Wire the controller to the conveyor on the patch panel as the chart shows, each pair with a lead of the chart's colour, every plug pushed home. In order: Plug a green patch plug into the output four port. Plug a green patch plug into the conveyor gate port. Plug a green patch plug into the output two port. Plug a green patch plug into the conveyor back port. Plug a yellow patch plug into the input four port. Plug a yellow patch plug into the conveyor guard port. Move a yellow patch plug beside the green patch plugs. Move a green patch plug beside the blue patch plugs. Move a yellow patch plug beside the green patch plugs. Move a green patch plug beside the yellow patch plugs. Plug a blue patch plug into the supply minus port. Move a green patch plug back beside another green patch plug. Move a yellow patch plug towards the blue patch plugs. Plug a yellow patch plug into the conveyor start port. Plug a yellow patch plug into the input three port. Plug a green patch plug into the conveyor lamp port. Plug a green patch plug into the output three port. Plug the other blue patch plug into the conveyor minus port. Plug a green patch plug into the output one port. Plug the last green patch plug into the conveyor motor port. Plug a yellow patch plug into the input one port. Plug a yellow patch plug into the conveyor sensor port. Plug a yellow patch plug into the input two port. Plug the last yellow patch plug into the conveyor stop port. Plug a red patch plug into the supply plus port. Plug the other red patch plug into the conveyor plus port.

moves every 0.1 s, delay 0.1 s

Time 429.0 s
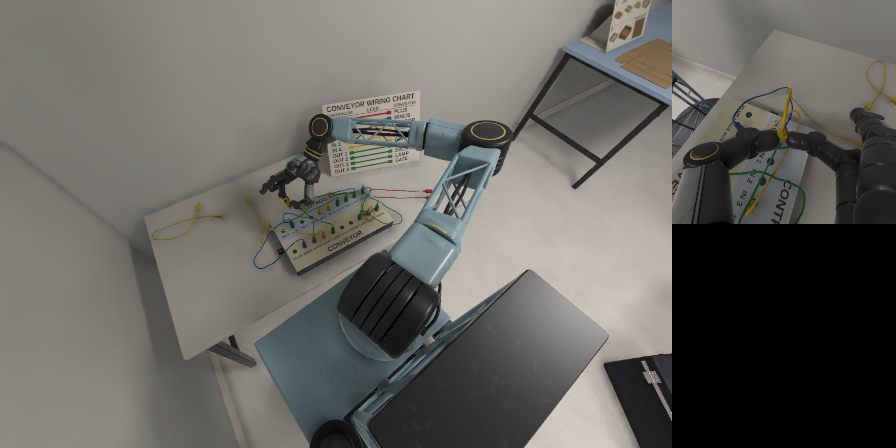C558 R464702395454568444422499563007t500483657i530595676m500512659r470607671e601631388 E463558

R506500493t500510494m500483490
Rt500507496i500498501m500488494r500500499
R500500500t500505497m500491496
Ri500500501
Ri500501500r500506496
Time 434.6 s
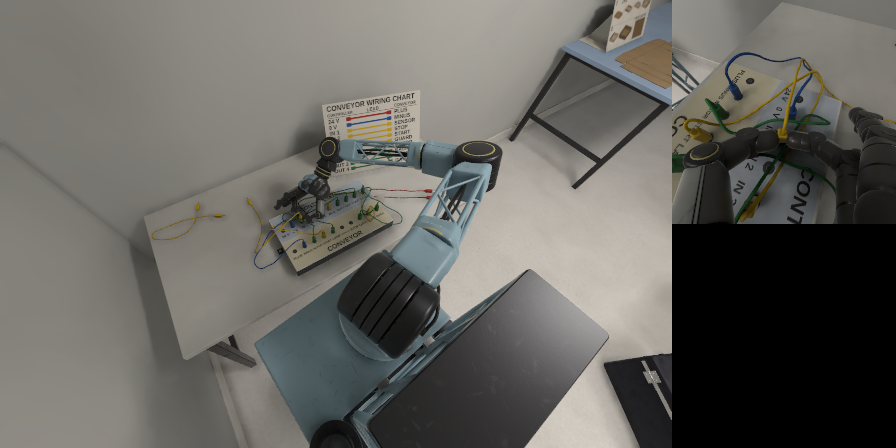C558 R470725399455568442421500562007t500482657i530594676m500512660r470606672e599645388 E463558

R499510498
R499511499
R498511499
hold
R498508499
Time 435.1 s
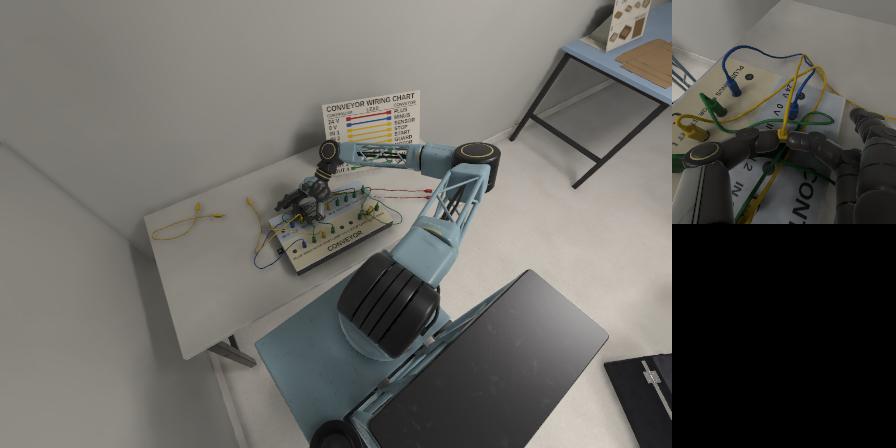C558 R470728399455568442421499561007t500482657i530594676m500512659r470606672e598646388 E463558

hold
hold
R498504498t500513494i500503499m500480488r500504497
R498500498t500506497i500515493m500491494r500505496e502503498
R498500498t500498500i500519490m500504499r500513490
Rt500495501i500522487m500508501
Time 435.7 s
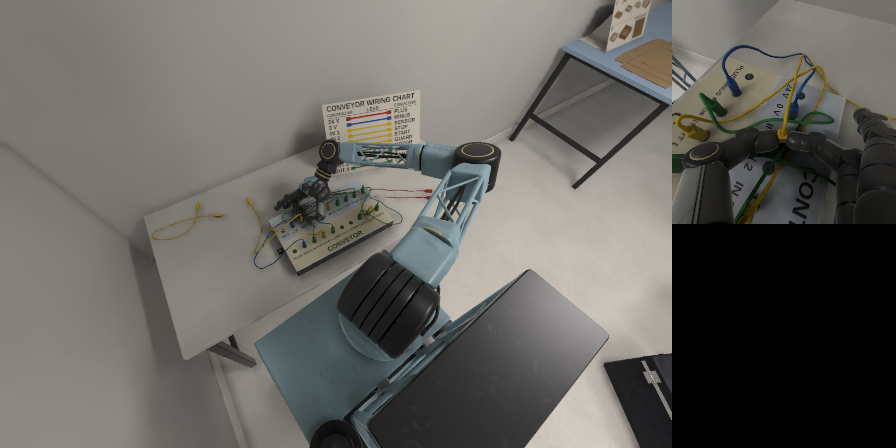C558 R470728399455568442421500562008t500482657i530606671m500513658r470606671e599646387 E463558

R498500499t500495502i500516489m500509502
Rt500495501i500513490m500508502
Rt500496501r500507494
Rm500501500
Rm500499500r500507495
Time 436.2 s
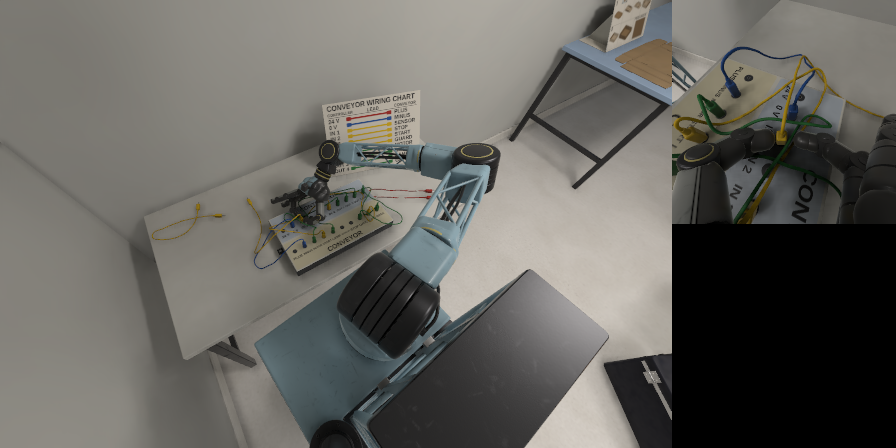C558 R470728399455568442421500561023t500476658i530624658m500522660r470613667e599646388 E463558

Rm500498500
R501498501t500498501m500500499
R504489505m500501500r500505496
R506476510m500501500r500505496
R506461516501499499500t500499500r500505496e502475503
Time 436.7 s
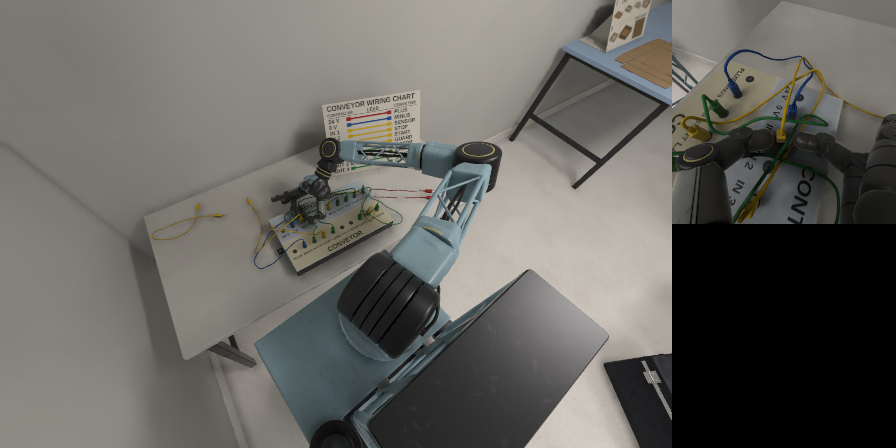C558 R471723401454568442421500562024t500474659i530624658m500522660r470619662e599643388 E463558

R502451521503497498500t500500499r500505495e497468507
R489455521508492495500t500501499r500504496e480461518
R475466518512488493500r500504496
R465480513515485492500t500501500r500503497
R463490509517483492500t500501500e448463528
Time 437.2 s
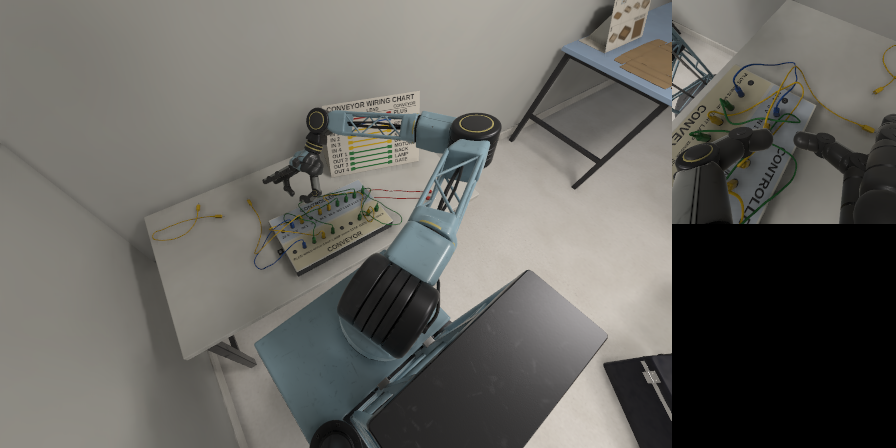C558 R464705410469580448413498549024t500475658i530624658m500522660r470620661e587624397 E463558

R464496507519483492500e447467524
R463499507520483494500r500503497
R463500508521483495500r500503497
R464500508522483497500r500503497e455470511
R465500509522483498500r500506494e458475508
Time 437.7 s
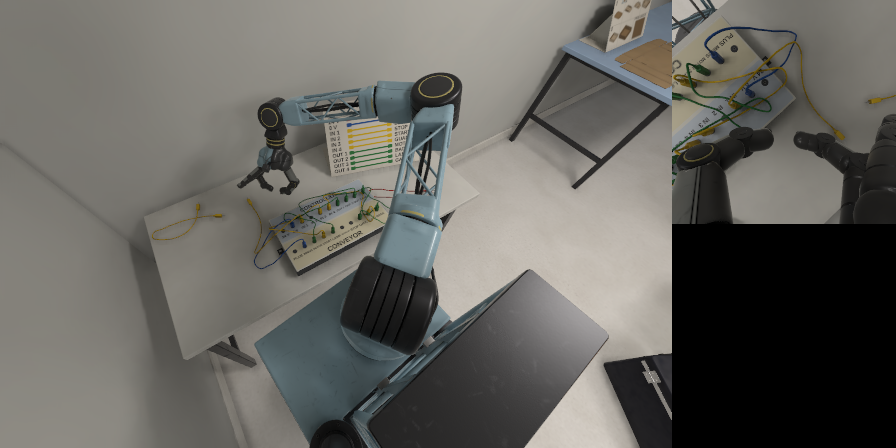C558 R445704415491596474402496518024t500475658i530624658m500522660r470618663e560607407 E463558

R465499509522483500500e461479506
R466500510522483501500e464480504
R466501511522483502500e469482502
R467504512522483504500e474487501
R467507513522483506500e478493501
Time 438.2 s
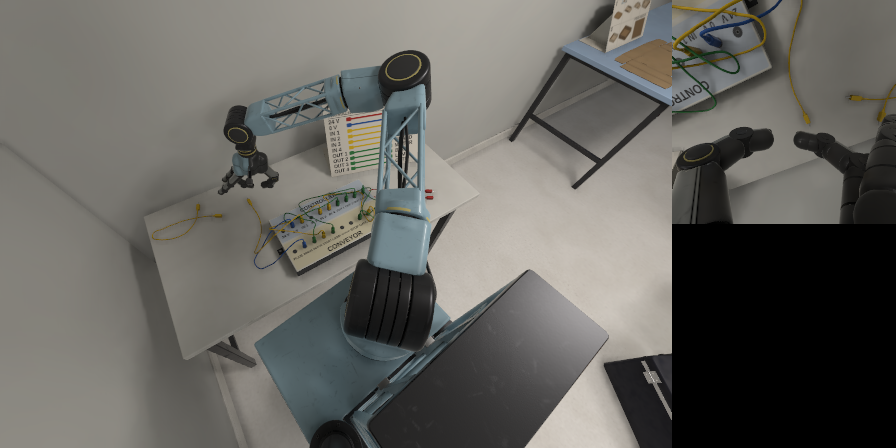C558 R427704422492599509401494485024t500475658i530624658m500522660r470619662e542598409 E463558

R468519512520484507500e481504503
R469532512518485507500e481517505
R476547510513489506500e484531507
R485555507508494505500e488539507
R494550503504497503500e491536505
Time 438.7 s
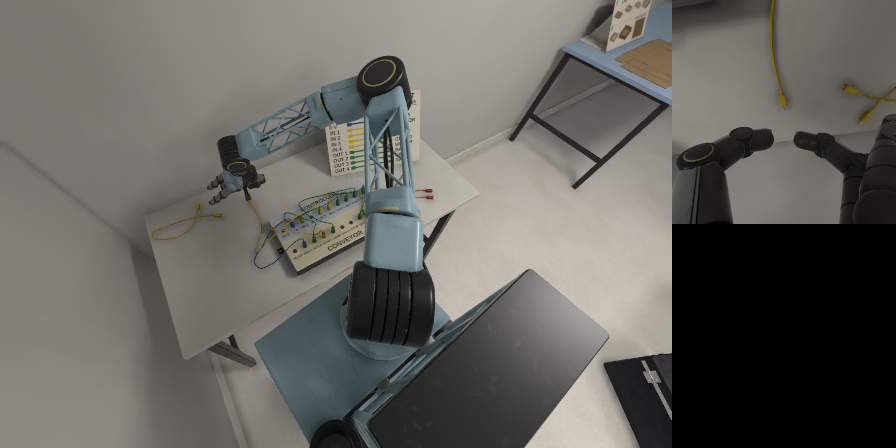C558 R413722428479593531408492462024t500475658i530624658m500522660r470619662e532608412 E463558

R499539501e496529503
R501521499501500501500
hold
hold
hold
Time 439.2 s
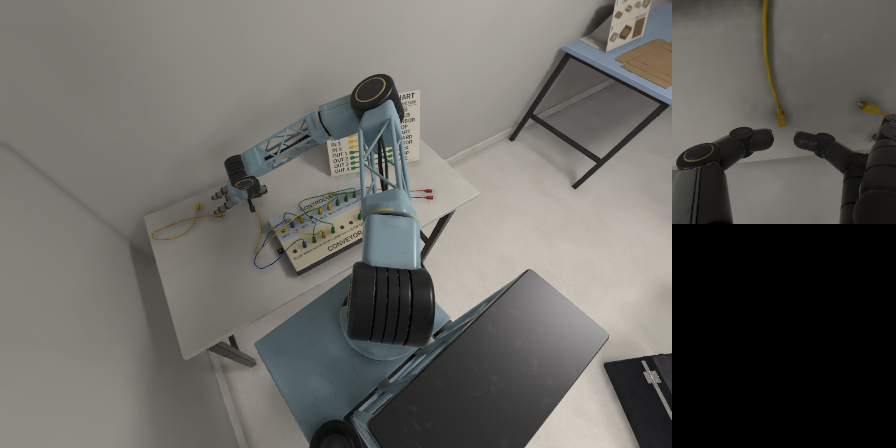C558 R412732428477592533408491461024t500475658i530624658m500522660r470619662e530615413 E463558

hold
R500504501505501502500
R501507501510501504500
R501511500515502506500e496506501
R501513501518503507500e488502501
R500512500517502507500e481503500
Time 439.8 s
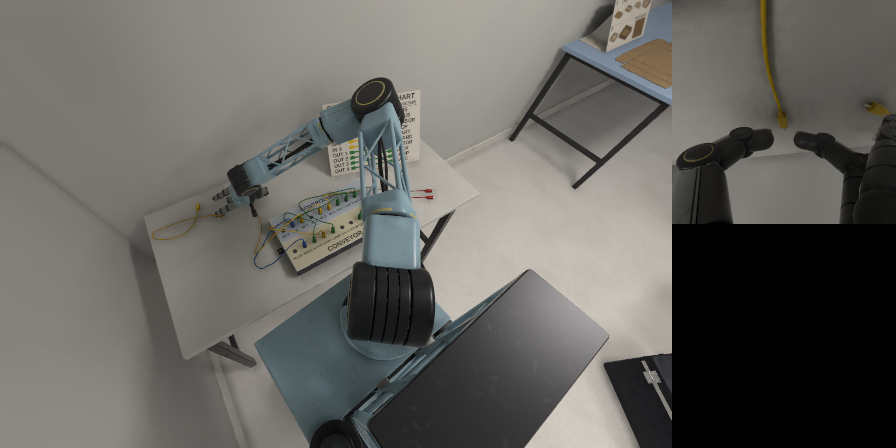C558 R413736429473584547408491462024t500475658i530624658m500522660r470619662e528618413 E463558

R500511501514502506500e486510500
R501507501509501504500i500498501
R501508500i500498501
R500509501
R500510500t500501500i500498501m500499500
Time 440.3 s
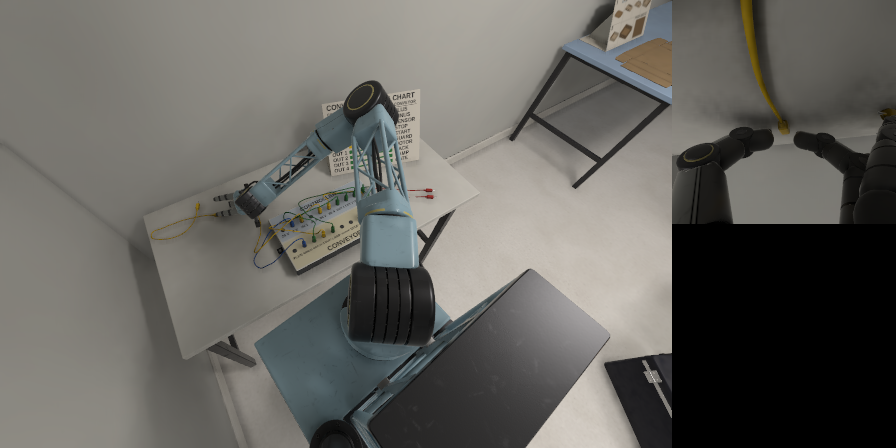C558 R412737429466573559408488463024t500475658i530626656m500522660r470619662e527620413 E463558

R501510500t500505500m500496500
R500510500m500495500
R500509500t500505500i500498502m500495500
Rt500504500m500495500
Rt500503500m500495500
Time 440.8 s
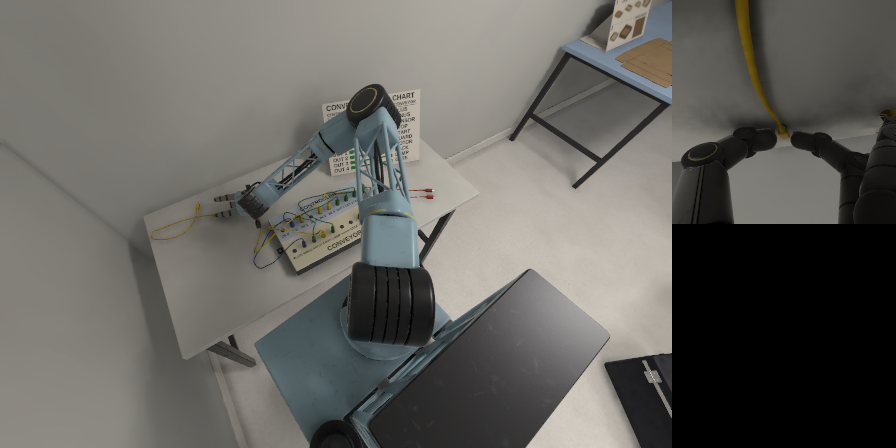C558 R412739429464573558409485463014t500480658i530628654m500517660r470619662e528622413 E463558

Rt500503500m500495500
Rt500500499m500498499
Rt500505496i500493506m500490494r500503497
Rt500510493i500490510m500482489r500499500
Rt500513492i500488511m500479487r500496503
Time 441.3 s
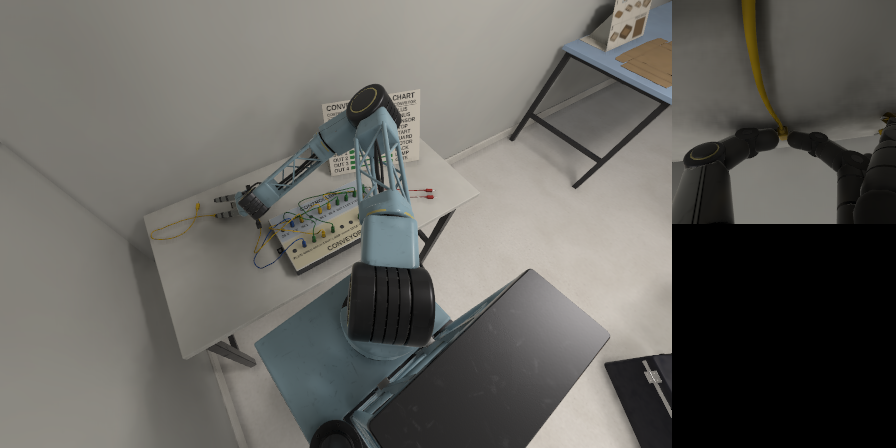C558 R412739429464573558409486462008t500482657i530629653m500513659r470618663e528622413 E463558

Rm500481488r500495504
Rt500514493i500491508m500479488r500496503
hold
Ri500492508r500498501
R500503502i500493507m500479487r500498501
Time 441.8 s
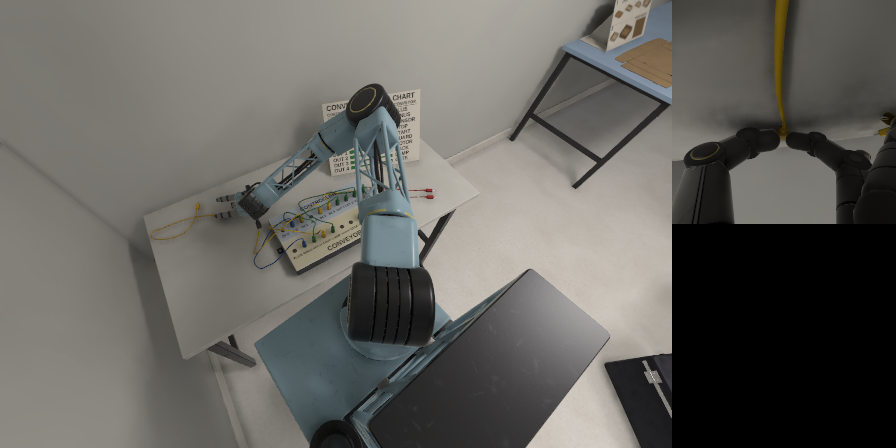C558 R412739429465573558409486462006t500483657i530630652m500512659r470610669e527621413 E463558

R500498502
R500497507i500491508r500496503
R500498512i500490509r500495503
R501500515
R502501516i500493506r500500499
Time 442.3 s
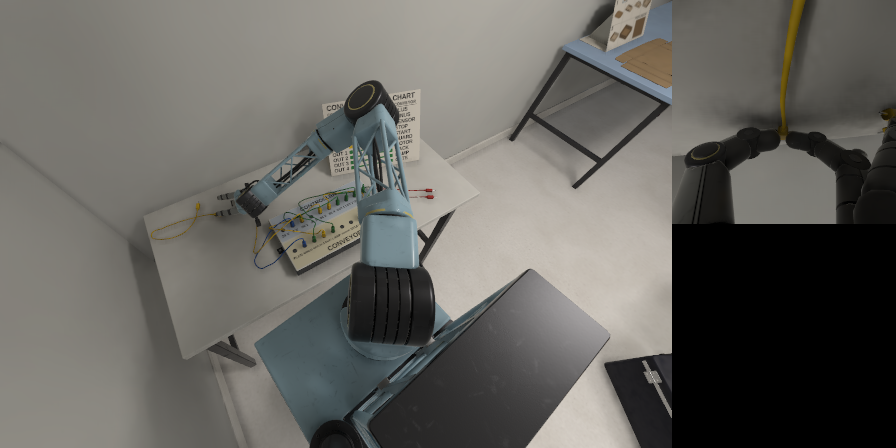C558 R413737432466573559408489462006t500483658i530627655m500512660r470604672e527618413 E463558

R503501517i500493506r500499500
R503502517r500497501
R503504516i500493506r500494503e498504500
R503507516t500512493i500495504m500482489
R503508512t500505497i500497503m500492496r500501500
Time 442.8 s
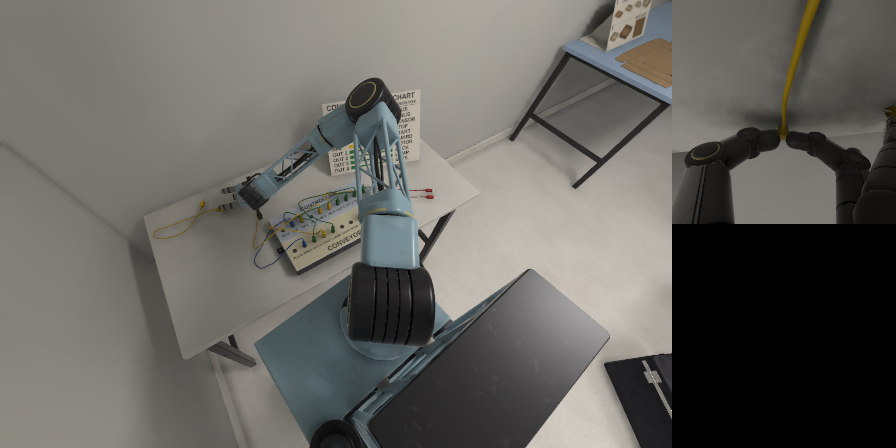C558 R413738440467573560408489462006t500483658i530627654m500512660r470600674e529619413 E463558

Rt500499500i500498502m500499500r500504498
Rm500501500
hold
Rt500498500i500495505m500502500
Rt500497500m500503500
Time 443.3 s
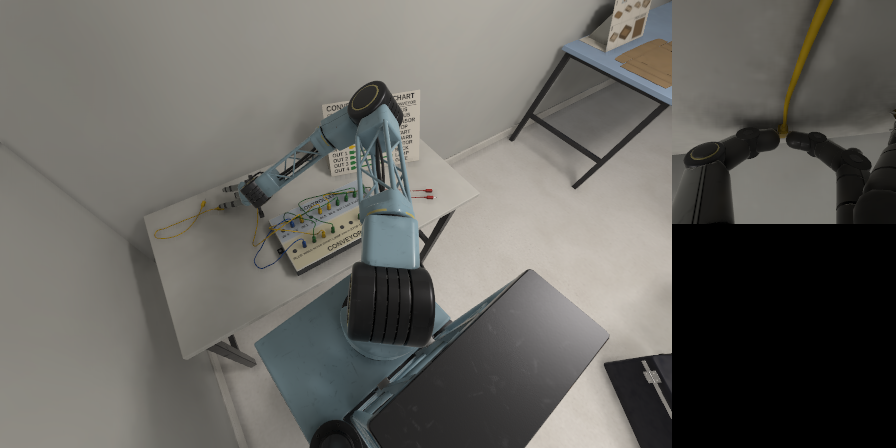C558 R414739441466573559408488462008t500482658i530631650m500513660r470603673e529619413 E463558

Rt500493500i500494506m500508500r500505497
Ri500493507m500508500r500513491
Ri500492507r500516489
Ri500492508r500515489
Ri500491508r500510492
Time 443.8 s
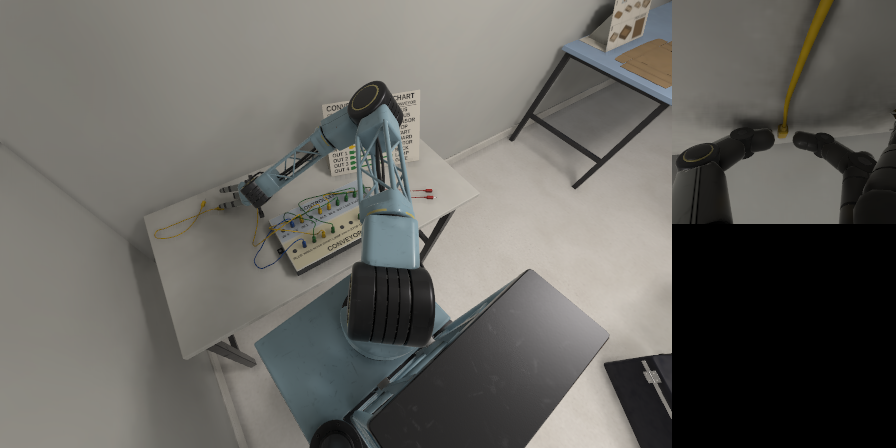C558 R414739441466573559408488462023t500476657i530630651m500522660r470618662e529619413 E463558

Ri500492508r500506495
Ri500490510
R501502502i500486513
R500498502r500501499
R500494502i500488511
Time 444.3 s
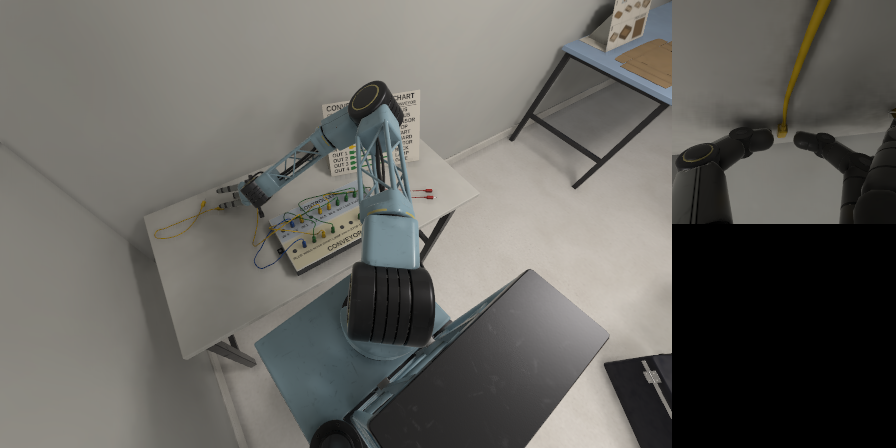C558 R414738441466573559408488462024t500475657i530628654m500522660r470624657e529619413 E463558

R501492502496501494500i500489510
R501492501489500492500i500490508
R500490500485499491500i500494504
R499489499483498492500i500504496e489470496
R499490500485499493500i500509493e494480497
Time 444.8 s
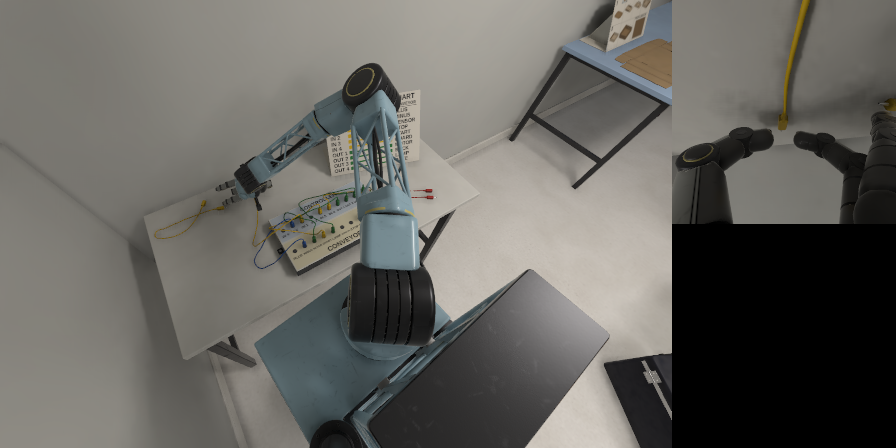C558 R414734441474586545408492462024t500475657i530616664m500522660r470625657e525605412 E463558

R499493500488499495500i500509493
R499496500492499497500
hold
hold
R500500500
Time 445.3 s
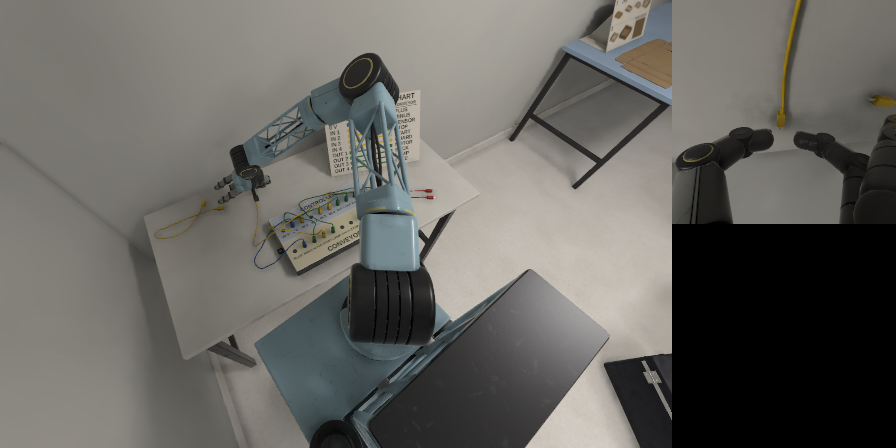C558 R414732441478591534408491462024t500475657i530625657m500522660r470625657e523602411 E463558

hold
hold
R500503500505502502500
R500506500509503504500
R500509499514504505500e496510502
R501510500517505506500e492512502
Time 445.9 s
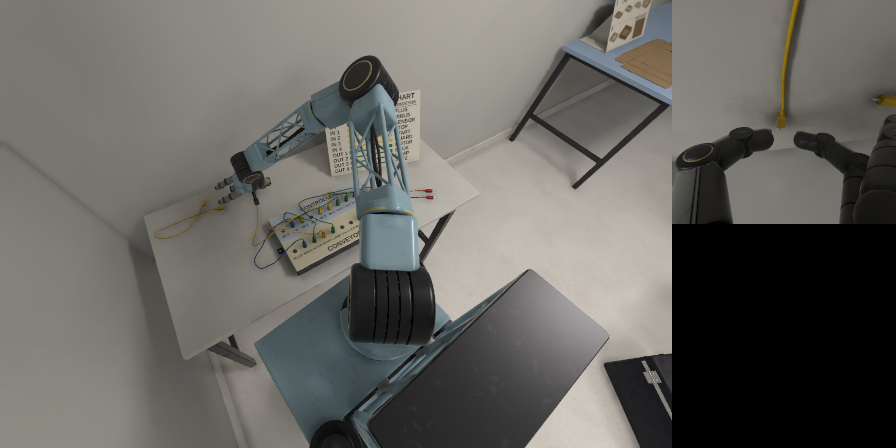C558 R414734442476586545407491465024t500475657i530625657m500522660r470625657e523604411 E463558

R500510499517504506500
R500509500514503505500
R500507501510503504500
R500508499
R500507499
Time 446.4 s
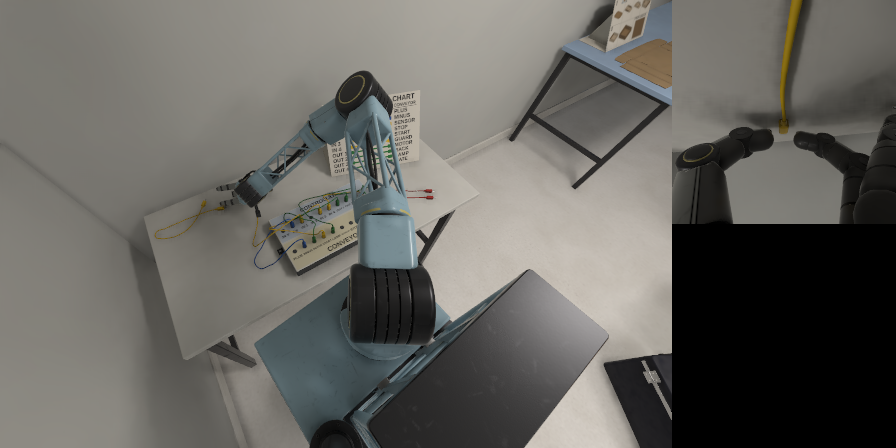C558 R414739442472573562405491469024t500475657i530625657m500522660r470625657e521614412 E463558

R500506500
R500504500t500504500m500497500
R500504499t500505500m500495500
R500504500
R500503500t500504500m500495500
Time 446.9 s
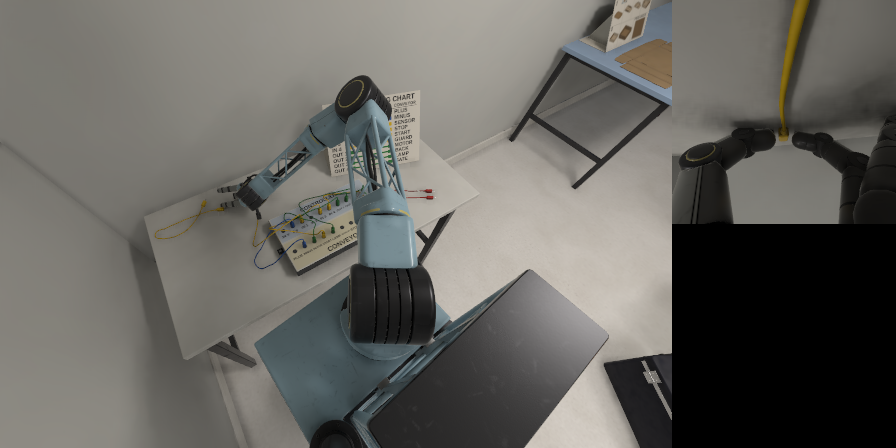C558 R414741442472573562405490469016t500479657i530626656m500518660r470625657e521616413 E463558

Rm500495500
Rt500503501m500495500
R500503499501500499500t500503501m500495500
Rt500501499i500498501m500496497r500499501
Rt500506496i500495504m500488492r500494505
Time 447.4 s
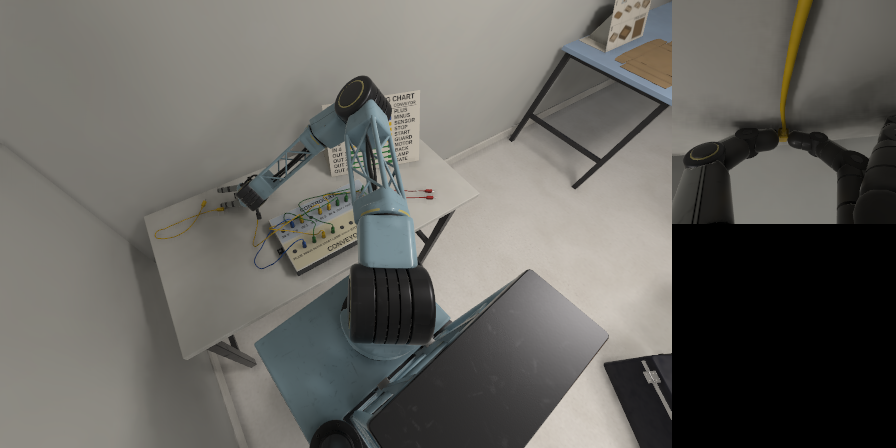C558 R414740442472573563405490469009t500482658i530626656m500514661r470625657e521616413 E463558

Rt500511493i500492507m500480487r500493506
Rt500512493i500493506m500480487r500492506
R500502500t500513493i500493506m500479487r500492506
Ri500493506m500479488r500492506
R501495500i500493506r500492505
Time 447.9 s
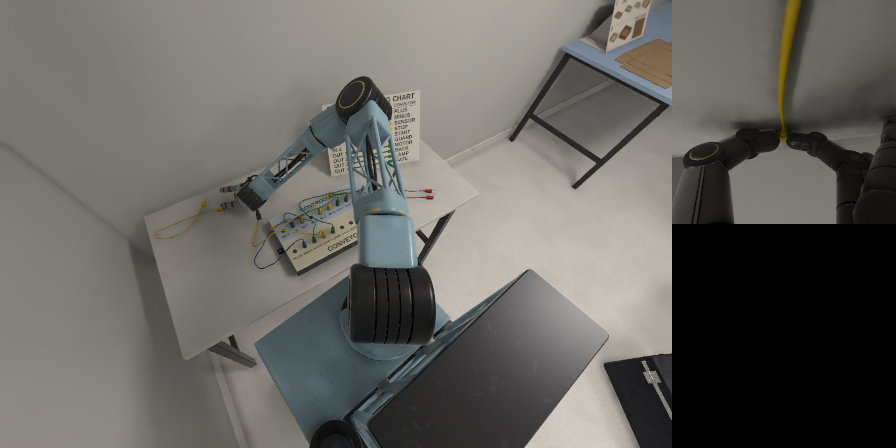C558 R414741442471573562406489469007t500483656i530624657m500513659r470614666e521616413 E463558

R501482500r500492505
R502464500i500492506m500479487r500492505e503469497
R503447499t500511494i500492506m500481488r500492505e510456495
R509439496499498498500t500510495i500492506m500483490r500492505e517444491
R516438493496494498500t500511494i500492505m500481488r500491504
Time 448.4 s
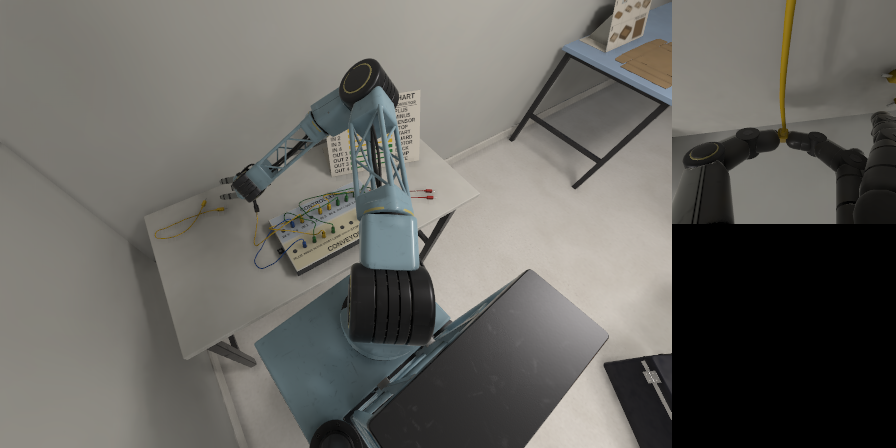C558 R415721441472573562406491468007t500483656i530613667m500513659r470602673e525599410 E463558

R524447490493490497500t500513494i500492505m500479487r500494503
R529459488491487495500i500492505r500496502e537441478
R531471486489485493500i500492505r500498501e540456479
R530482487488484493500t500512493i500492504e532461479
R528489488488483493500e517459478
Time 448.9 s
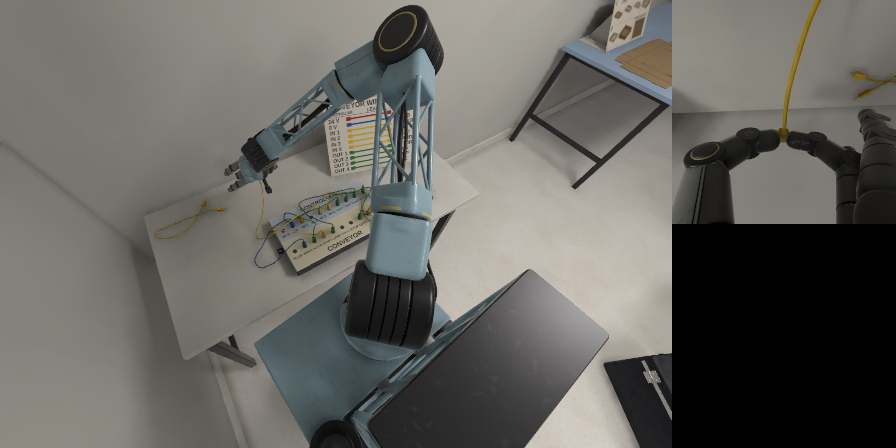C558 R430701434467584543415493448007t500483657i530601674m500513660r470595676e543572400 E463558

R525492489490484493500
R522495490491486493500i500497501m500478486
R520498492492487493500
R519499493492487493500e500484490
R520500492492487492500e508495495
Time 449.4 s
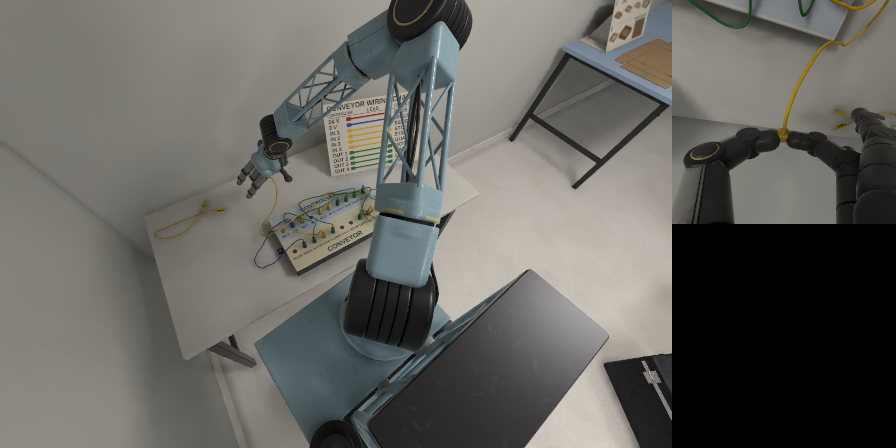C558 R441699429470593522430494429007t500483657i530595676m500513660r470594676e544556392 E463558

R522500490492486491500
R524500489492485490500
R528500488492482488500
R531500485491479486500
R533500485492478485500
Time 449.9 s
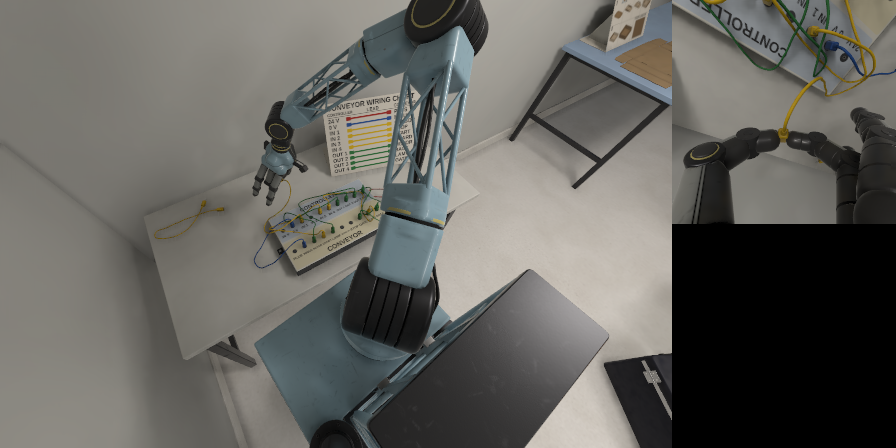C558 R455699422485599503453496412007t500483657i530595676m500513660r470594676e554561392 E463558

R534501485493478484500e502507504
R534501484495478482500e494501503
R534500484496478482500
R534500485497478481500
R535500485499478481500
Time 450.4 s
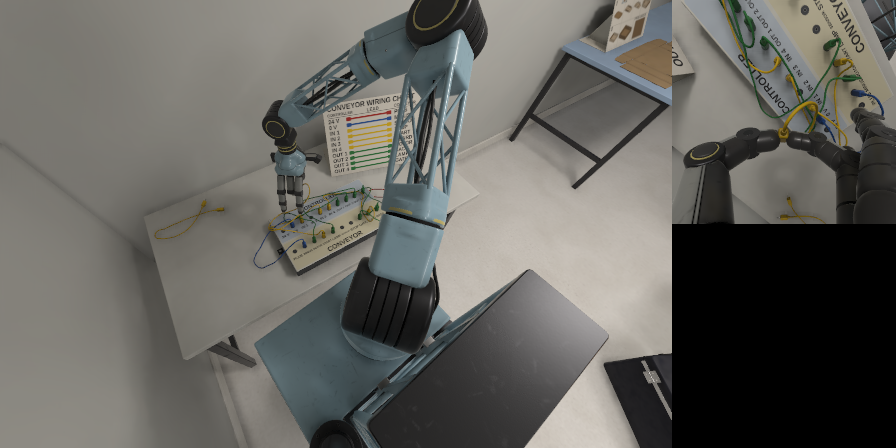C558 R474699414515599495490497401007t500483657i530595676m500513660r470594676e551560393 E463558

R535500484501477481500e479488497
R536500484502477481500
R535500484503478482500
R535501484505478482500
R536501484507478482500e475489496
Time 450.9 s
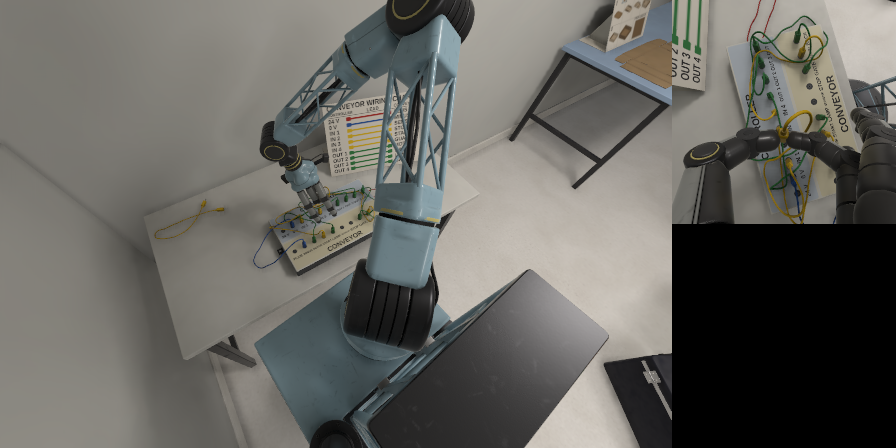C558 R493699406544589512529498404007t500483657i530595676m500513660r470594676e541553390 E463558

R536501484508478483500e476493498
R537502483509479484500e477497500
R537502483510479485500e477501503
R532504485508483488500t500513493i500499500m500477486e482507506
R525506488506488492500e487511509
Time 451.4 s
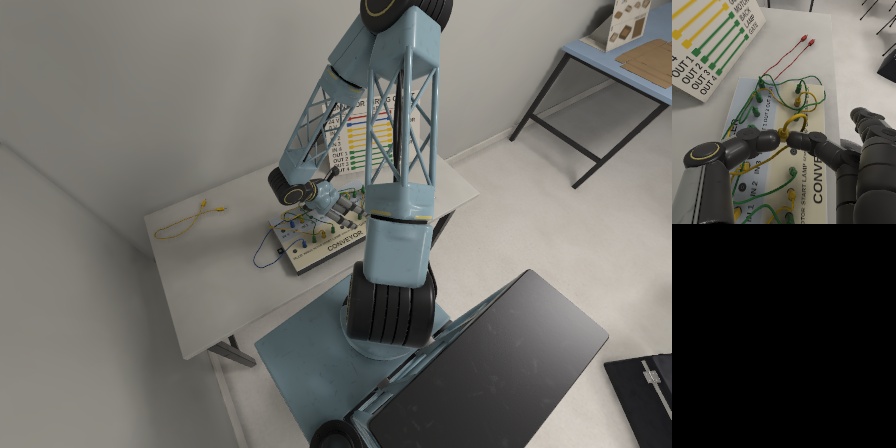C558 R511700399555572543562500421007t500483657i530595676m500513660r470594676e531551390 E463558

R516506493504494496500m500478486
hold
R501501499500500499500
R500500499t500509495i500498501m500483490r500498501
Rt500506497i500497502m500488494r500497501
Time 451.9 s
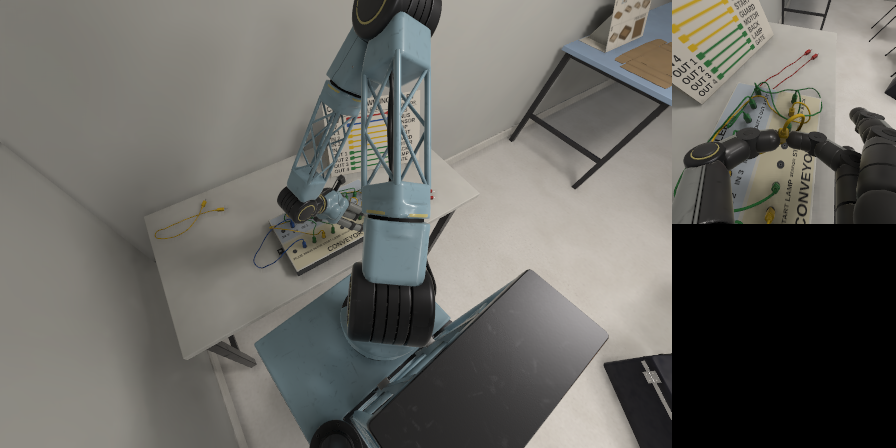C558 R515702397555568548566500425007t500483657i530594676m500513660r470594677e529554392 E463558

Rt500506498i500498501r500498501
R499500500i500501500m500489494r500500499
R493502494r500501499
R486505487
R484520485501499500500e478529518
